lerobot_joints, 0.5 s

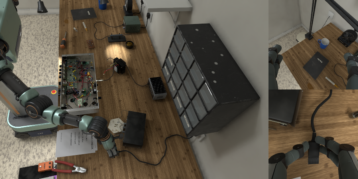R joints 49 45 47 25 -80 63, 602 -689 59, 31 -25 -92, -8 -97 24, 13, tips 0 -16 144, 12 12 145, -12 17 146. L joints 33 110 107 -102 91 -35, 428 603 454, 51 52 -69, 74 -68 3, 126, tips 0 75 145, 12 -74 147, -12 -74 147. Torso joints 546. Camera 536 -969 1056, 20 54 -82, 97 -21 11
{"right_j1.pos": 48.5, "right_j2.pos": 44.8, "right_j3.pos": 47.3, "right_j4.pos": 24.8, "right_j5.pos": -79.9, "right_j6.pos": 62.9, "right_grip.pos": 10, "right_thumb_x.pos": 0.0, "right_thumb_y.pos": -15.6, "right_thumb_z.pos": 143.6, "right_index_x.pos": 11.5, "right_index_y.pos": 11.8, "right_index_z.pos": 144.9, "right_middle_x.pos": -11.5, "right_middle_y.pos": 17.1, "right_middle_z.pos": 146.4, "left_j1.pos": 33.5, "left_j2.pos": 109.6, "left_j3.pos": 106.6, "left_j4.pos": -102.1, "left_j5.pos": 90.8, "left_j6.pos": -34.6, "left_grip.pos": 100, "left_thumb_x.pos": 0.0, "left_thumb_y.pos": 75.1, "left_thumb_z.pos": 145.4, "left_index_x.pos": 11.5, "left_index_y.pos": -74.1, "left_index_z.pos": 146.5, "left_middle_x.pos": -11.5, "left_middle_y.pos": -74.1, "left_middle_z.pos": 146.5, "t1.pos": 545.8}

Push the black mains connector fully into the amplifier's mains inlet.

{"right_j1.pos": 32.6, "right_j2.pos": 49.1, "right_j3.pos": 70.1, "right_j4.pos": 28.7, "right_j5.pos": -76.5, "right_j6.pos": 74.6, "right_grip.pos": 0, "right_thumb_x.pos": 0.0, "right_thumb_y.pos": 18.3, "right_thumb_z.pos": 123.6, "right_index_x.pos": 11.5, "right_index_y.pos": -11.2, "right_index_z.pos": 133.4, "right_middle_x.pos": -11.5, "right_middle_y.pos": -15.9, "right_middle_z.pos": 129.3, "left_j1.pos": 33.1, "left_j2.pos": 109.8, "left_j3.pos": 106.6, "left_j4.pos": -102.0, "left_j5.pos": 90.5, "left_j6.pos": -34.5, "left_grip.pos": 100, "left_thumb_x.pos": 0.0, "left_thumb_y.pos": 75.2, "left_thumb_z.pos": 145.4, "left_index_x.pos": 11.5, "left_index_y.pos": -74.1, "left_index_z.pos": 146.5, "left_middle_x.pos": -11.5, "left_middle_y.pos": -74.1, "left_middle_z.pos": 146.5, "t1.pos": 545.9}
